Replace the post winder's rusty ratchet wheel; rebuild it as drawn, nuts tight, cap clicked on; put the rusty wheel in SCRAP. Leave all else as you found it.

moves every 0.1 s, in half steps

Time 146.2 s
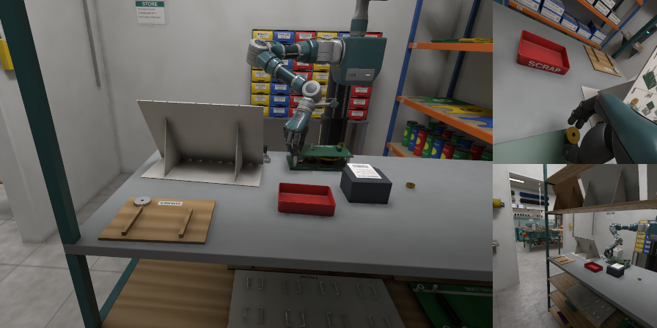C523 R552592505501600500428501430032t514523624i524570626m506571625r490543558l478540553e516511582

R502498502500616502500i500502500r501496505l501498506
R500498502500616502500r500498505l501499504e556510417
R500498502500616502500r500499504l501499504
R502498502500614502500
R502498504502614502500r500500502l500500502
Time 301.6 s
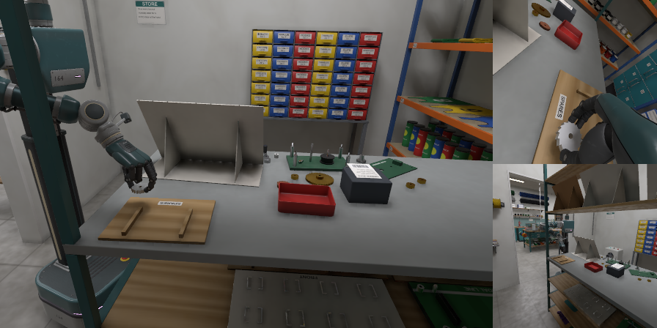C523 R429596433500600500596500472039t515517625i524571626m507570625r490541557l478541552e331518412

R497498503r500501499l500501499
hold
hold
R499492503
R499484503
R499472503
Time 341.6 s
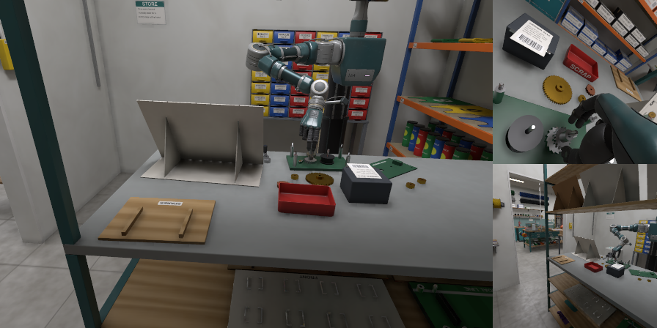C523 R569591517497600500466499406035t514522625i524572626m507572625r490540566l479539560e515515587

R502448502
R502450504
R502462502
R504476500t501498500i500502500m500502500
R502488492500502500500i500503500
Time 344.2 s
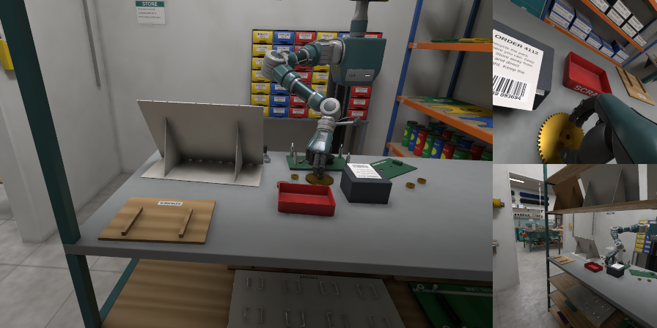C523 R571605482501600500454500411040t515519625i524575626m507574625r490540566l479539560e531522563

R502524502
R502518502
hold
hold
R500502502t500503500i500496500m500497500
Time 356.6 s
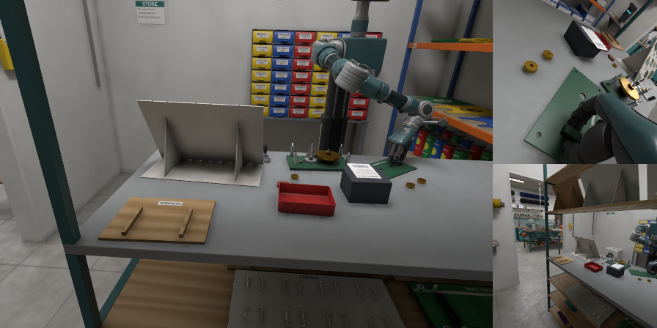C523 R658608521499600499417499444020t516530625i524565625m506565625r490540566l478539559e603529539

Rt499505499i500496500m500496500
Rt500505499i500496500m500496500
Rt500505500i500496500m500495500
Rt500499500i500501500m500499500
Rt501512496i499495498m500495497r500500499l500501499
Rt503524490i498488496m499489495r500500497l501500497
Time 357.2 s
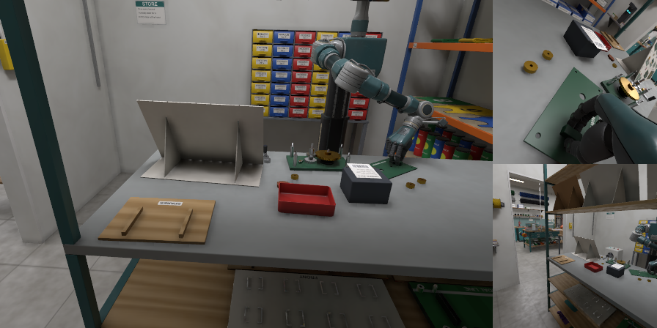C523 R658608521499600499417499444012t515535624i523562625m506561625r490540565l478539559e603529539

Rt504532485i498484494m499485493l501501497
Rm499485493r500500497
R502498502498500500500t504531485i497484494m499485493r500500497l501501498
R502498502498500502500i497484494l500500498
R502498502496500506500r500500497l500500498e506514504
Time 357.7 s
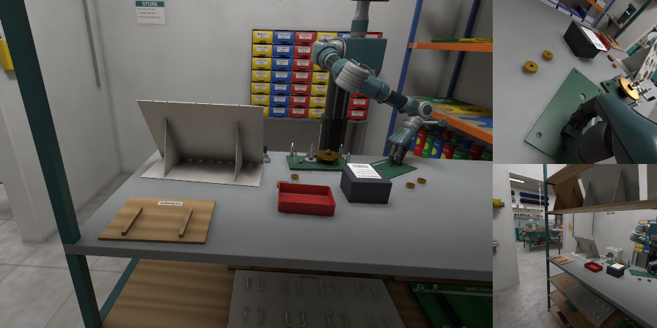C523 R658608521498600498417497444010t515536624i523561625m505561625r490540561l479540555e604529539

R502500502493500510500e514520507
R504500504491500512500r500501497l500501498
R504500504491500514500e526518509
R502500504491502516500t504529486i497483493m500483492r500501498l500501498
R502496504491502512500e518518509
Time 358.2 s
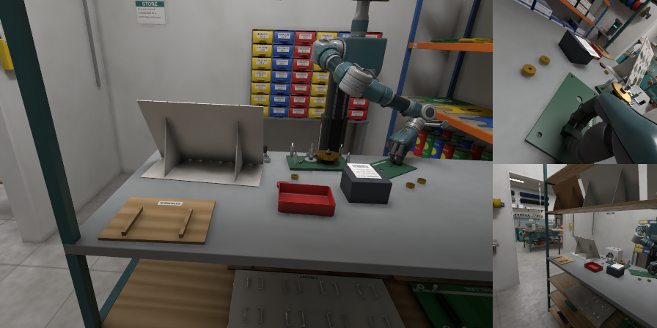C523 R658608521487599491418484445010t515537623i523562626m505562626r490541558l478541552e609534541

R502490502493500510500i498482493m500482491r500501499l500501498e510516507
R500478502e500510502
R500470502e496502500
R500468502t503528487r499501499e498486496
R500470502e502478494
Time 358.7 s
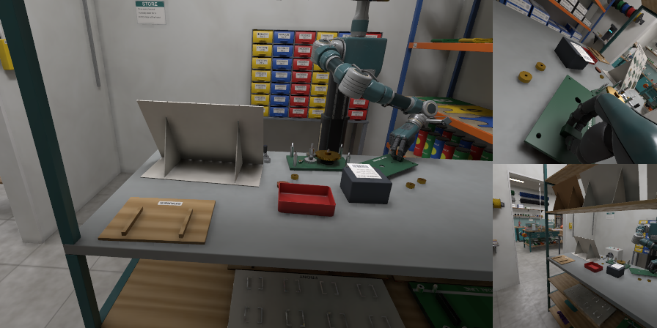C523 R658602521485598489418482445010t515537623i525562626m506562626r490542556l478542551e608535541

R500476502e504480494
R500484502e504488496
Re504492498
R500496502498500502500
hold
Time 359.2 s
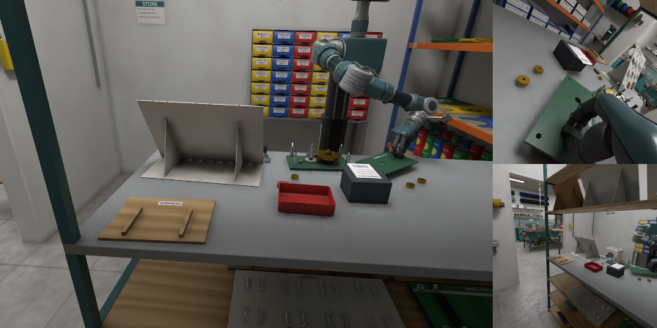C523 R658600521485598489418481445010t515537623i525562626m506562626r490542556l478542551e608532540

R502498502498500504500
hold
hold
R500496502
Ri496481492m499482489r500501500
hold
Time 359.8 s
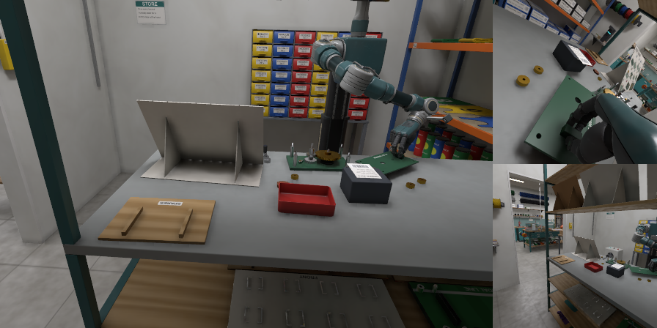C523 R658600521484598489418481446010t515537623i524562626m505562626r490543556l478542551e609532540

hold
hold
R500492502
R500488502498500502500
R500478504496500502500e502480496
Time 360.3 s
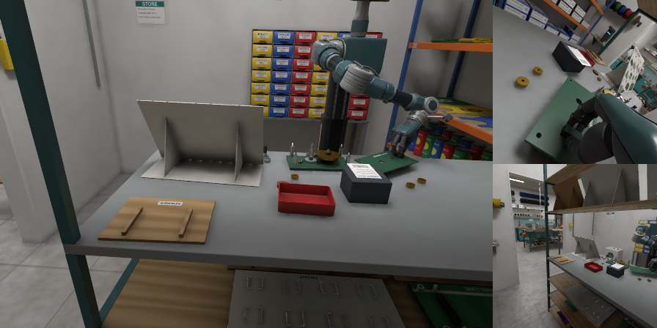C523 R658599521484598488418480446010t515537623i524562626m504561625r490543556l478542551e609531540

R502470504e504468494
R504458504496502502500e508454492
R504448504494502502500e510444493
R504438504494502504500e512438495
R502436504494502504500e512434497
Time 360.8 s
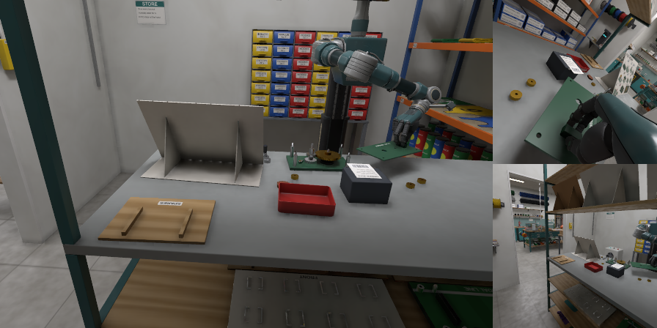C523 R658587521483597485418478447010t515537623i524562626m504561625r490543556l478542551e610519538

R482448503496506504500e494438494
R458462502496512502500e474456493
R436478497498518502500
R426490496498520502500t503527488i496480492m501482490
R420500496500522504500
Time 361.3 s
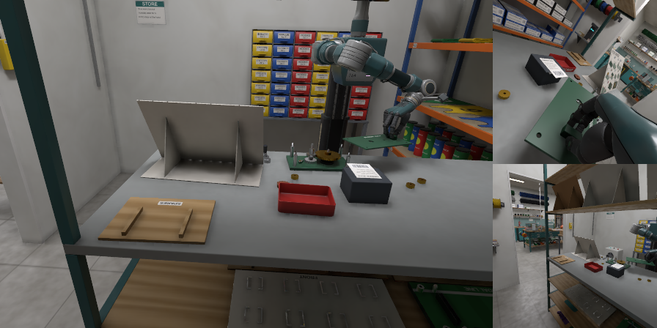C523 R644581520481597485412476459010t514537623i523562626m503561625r490543556l478542551e602510537

R420498496500522504500e474420503
R422498496500522502500e480412505
R424494496498522502500e464450504
R422498498500522502500e446488501
R420498496500522504500e442492503
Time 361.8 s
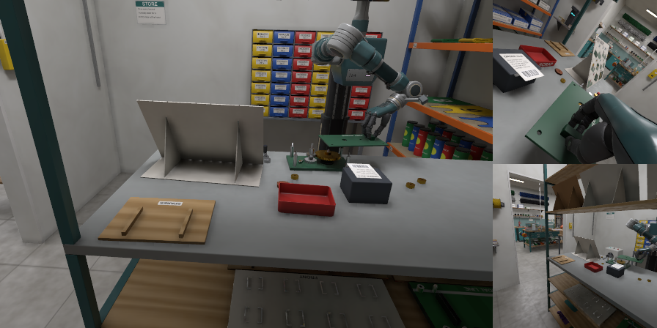C523 R623581519478597489406476477010t515537623i521563626m502560625r490543556l478542551e591498537

R420496496500522504500t501527488e442492505
R424498498500520504500
R428496496500520504500
R430498496500520504500
R438496497500518502500
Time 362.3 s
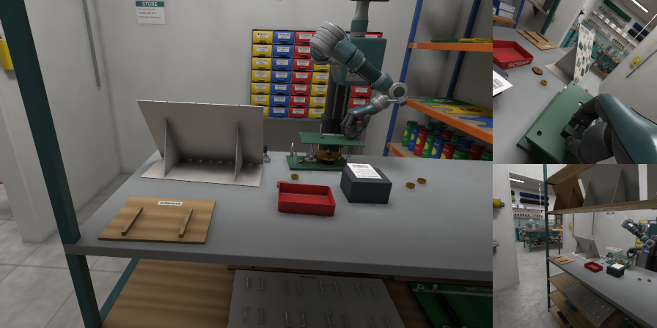C523 R603581517476597493403475495010t515536623i521562626m502560625r490543556l478542551e576496539

R448498499500514502500
R462500500500510504500
R474504501500506504500t500527488m503482490
R490506501500504504500
R498508502
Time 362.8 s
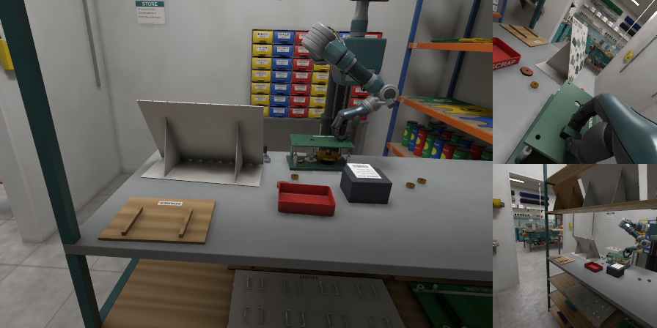C523 R595583517475597495403475502010t514535624i522560625m509560625r490543556l478542551e569497541

R502504502500500504500i499482492m497486492
hold
Rt505529487i499485493m497484492
Rt509528488m499481490
hold
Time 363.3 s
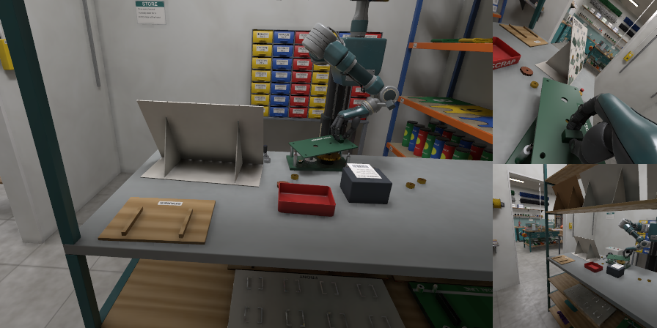C523 R595583517474596495403474502009t507536623i523558624m510563626r490543556l478542551e569498540

Rt511528488m496481490
R504496502
R506496502t514528488
Rt516528488m498479489
hold
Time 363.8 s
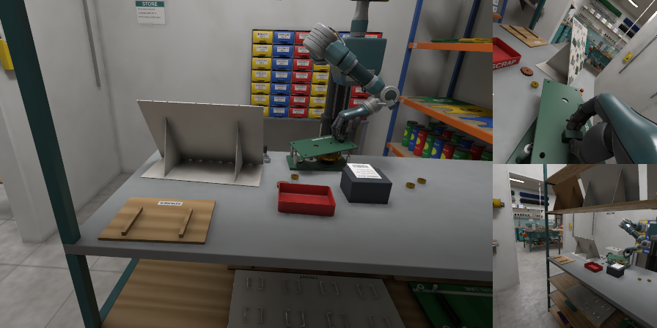C523 R596583517474596495404474502009t509536623i523558624m511562626r490543556l478542551e570498540

hold
Rt513530487m494482490
Rt514529487
hold
Rt515528488i497487495m496481489
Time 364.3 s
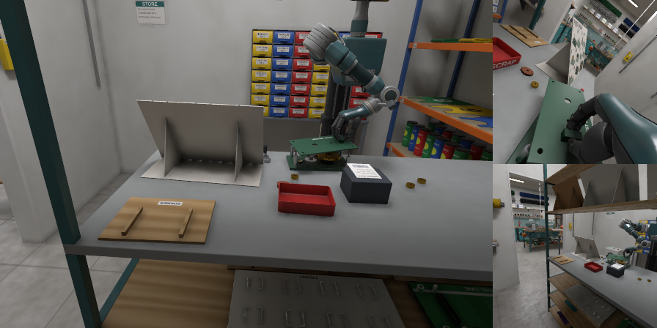C523 R596583517474596495403474502010t511535624i523559624m509562626r490543556l478542551e570498540

hold
hold
hold
Rt506528488m496485492
hold
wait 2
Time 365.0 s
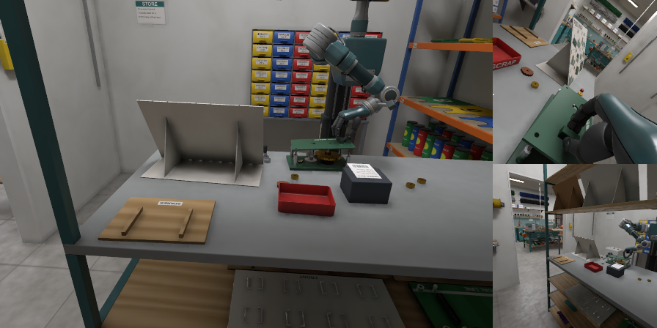C523 R596583517474596495404474501011t518534624i522561625m508560624r490543556l478542551e570498540

R502498504500500502500t505529488i499485494m497485492
R502498504502498506500
R502498504502498508500t504529488
R502498504501498510500
R502498504503496510500m498487493
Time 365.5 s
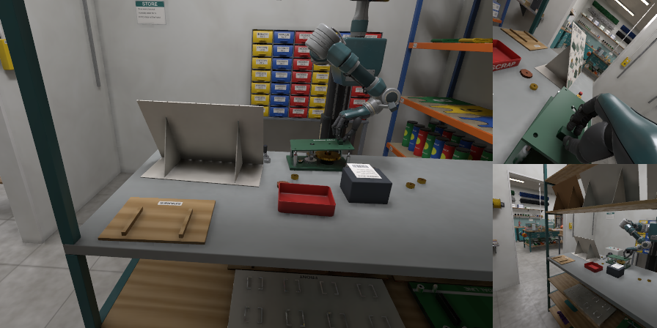C523 R595583517468595496405468499006t519537624i522557624m506558624r490543556l478542551e572498540

R502500504503496510500t501530486m499489495
R504500502501496510500
R502502502502496508500
R502506502
R502514502t500526488i499487495m499487494
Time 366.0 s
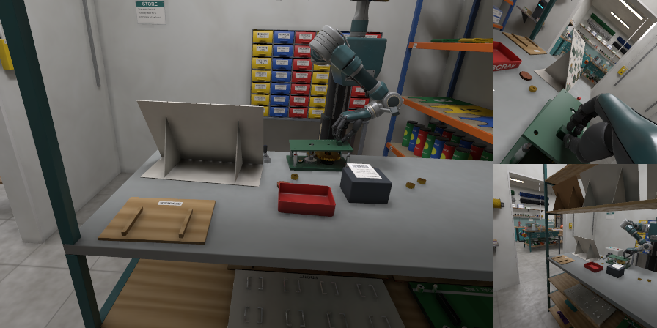C523 R595585517463593497407462495006t519538624i522558624m506559624r490543556l478542551e576500538

R502514502
R502510502
R502504502
Ri497486494
hold
hold
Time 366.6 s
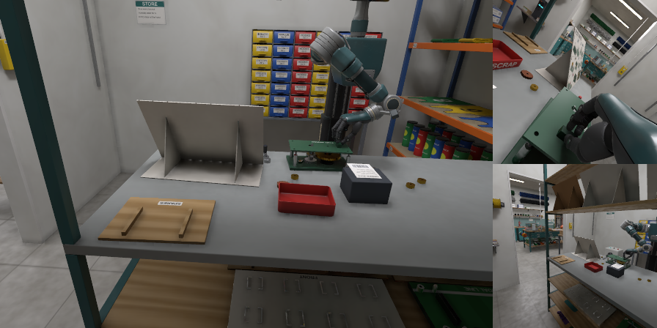C523 R595586517462593497408462496006t518538624i522558625m504559624r490543556l478542551e576501538

R500500504498502496500
R498500504499502490500
R498502504499504486500
R496504502499504482500
R496506502501506480500
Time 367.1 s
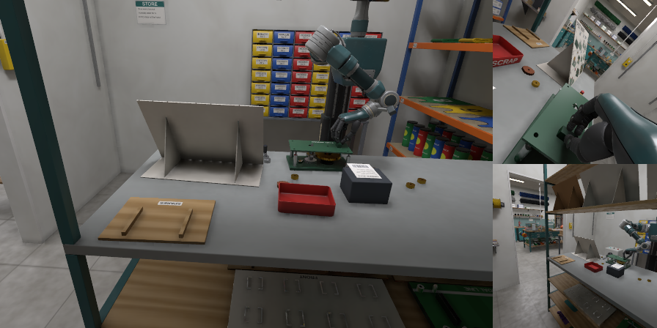C523 R595586517472596497404472498005t517538623i522558625m504559624r490543556l478542551e572500539

R496508502501506480500
R496512502501506480500
R496514502501504480500i499487495
R496516502501504480500
R496518502501504482500
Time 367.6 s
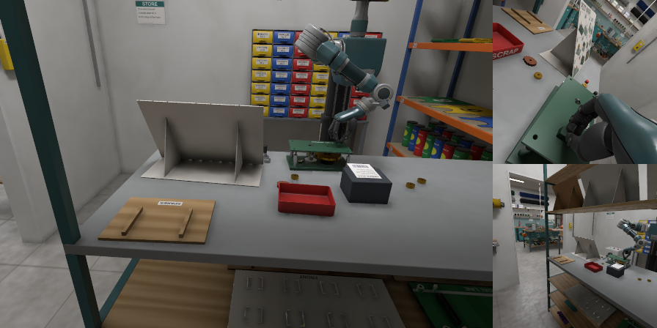C523 R594586517488599498401488503001t517541623i523556624m505558624r490543556l478542551e563499542

R498520500501504482500
R500522500503504484500i499490496
R502522500503502488500t501514493i500496498m501494497r500499502l500499501
Rt499496500i501508501m501506501r500496504l501498505
R504522500t498483501i501516502m501514502r500498508l500499506
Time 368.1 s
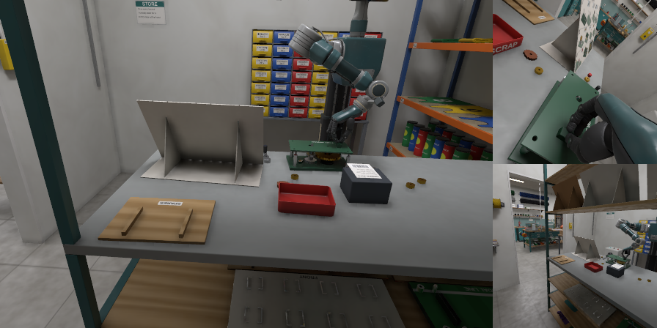C523 R594586517496600499400496506003t517540622i523557623m506559623r490540559l478540553e557499545

Rt498480502i501518503m501516503r500499507l501498507
Rt498476503i501520504
Rt500489501i501510501m500504500r500500502
Rt501497501i500501500r500500501l500500501
Rt501499500i500497499m500499500r500500501
